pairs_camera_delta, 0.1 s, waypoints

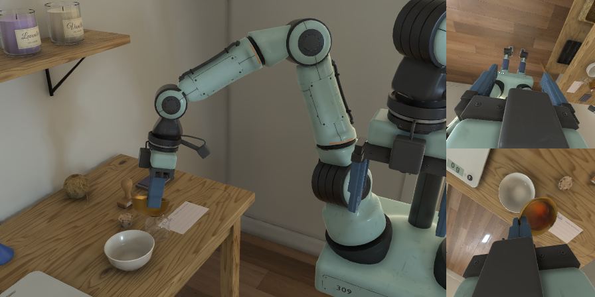R -152 114 958, -20 94 27, -25 -31 92, 5. L 219 79 551, 0 89 45, -87 -22 44, 94. Camera 1470, 0 -89 -45

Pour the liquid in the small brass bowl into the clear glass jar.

R: position x=-2 y=+0 z=-3 rotation rx=-3.0 ry=-0.4 rz=+0.8 grip=-5 | L: position x=+0 y=+0 z=+0
